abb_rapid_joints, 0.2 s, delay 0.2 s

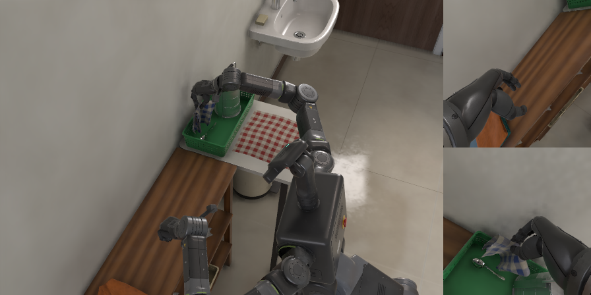R joints 111 71 -76 93 72 -69 28, 601 -435 173, 18 -2 -98, 98 -9 18, 0, tips 15 35 125, 24 49 125, 7 50 126, -10 41 61, -22 40 55. L joints 124 59 -87 124 86 -74 44, 466 171 152, 1 0 -100, -91 42 -1, 45, tips 15 -17 125, 24 -77 126, 6 -77 125, -10 -40 66, -22 -39 59. Torso joints 147. Base. Camera 34 998 1656, 21 -63 -75, -95 -31 -1
T_ROB_R: MoveAbsJ [110.9,71.3,-76.1,93.0,72.4,-69.1,27.8], vmax, fine, tool0;
T_ROB_R: g_MoveTo 0.0;
T_ROB_R: Set_thumb [14.9,35.1,125.1];
T_ROB_R: Set_index [23.6,49.4,125.4];
T_ROB_R: Set_middle [6.6,50.0,126.2];
T_ROB_R: Set_ring [-10.3,40.9,60.6];
T_ROB_R: Set_little [-21.5,40.4,55.0];
T_ROB_L: MoveAbsJ [124.2,59.3,-87.0,124.2,86.0,-73.6,43.8], vmax, fine, tool0;
T_ROB_L: g_MoveTo 45.5;
T_ROB_L: Set_thumb [15.2,-16.8,124.6];
T_ROB_L: Set_index [23.5,-77.4,125.9];
T_ROB_L: Set_middle [6.3,-77.2,125.2];
T_ROB_L: Set_ring [-9.6,-40.3,65.8];
T_ROB_L: Set_little [-21.6,-38.8,59.5];
Set_torso [147.0];
Set_base [0.0,0.0,0.0];

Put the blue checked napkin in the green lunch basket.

T_ROB_R: MoveAbsJ [104.2,75.2,-77.7,98.3,69.8,-63.3,31.4], vmax, fine, tool0;
T_ROB_R: Set_thumb [15.8,41.9,122.9];
T_ROB_R: Set_index [22.6,46.0,124.7];
T_ROB_R: Set_middle [6.3,46.2,124.4];
T_ROB_R: Set_ring [-10.5,41.1,60.3];
T_ROB_R: Set_little [-20.9,39.7,55.6];
T_ROB_L: Set_thumb [15.3,-16.6,124.6];
T_ROB_L: Set_index [23.5,-77.5,125.8];
T_ROB_L: Set_middle [6.3,-77.0,125.1];
T_ROB_L: Set_ring [-9.6,-40.4,65.8];
T_ROB_L: Set_little [-21.5,-38.8,59.5];
Set_base [0.1,0.1,0.0];
